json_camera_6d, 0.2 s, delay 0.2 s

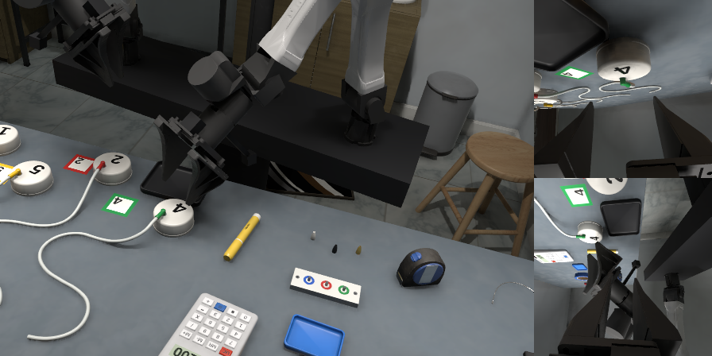R -275 -181 892, 58 74 34, 40 -62 67, 27. L -156 17 888, -67 74 -5, 65 54 -54, 75. Camera 669, 12 -77 -63
{"right": {"position": [-0.275, -0.181, 0.892], "rotation": [-0.706, 0.254, 0.661, 0.402, -0.625, 0.669], "gripper": 0.027}, "left": {"position": [-0.156, 0.017, 0.888], "rotation": [0.374, 0.388, 0.842, 0.646, 0.543, -0.537], "gripper": 0.075}}

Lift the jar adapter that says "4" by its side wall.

{"right": {"position": [-0.275, -0.181, 0.892], "rotation": [-0.706, 0.253, 0.662, 0.403, -0.625, 0.669], "gripper": 0.027}, "left": {"position": [-0.162, 0.040, 0.893], "rotation": [0.392, 0.378, 0.839, 0.644, 0.539, -0.543], "gripper": 0.075}}
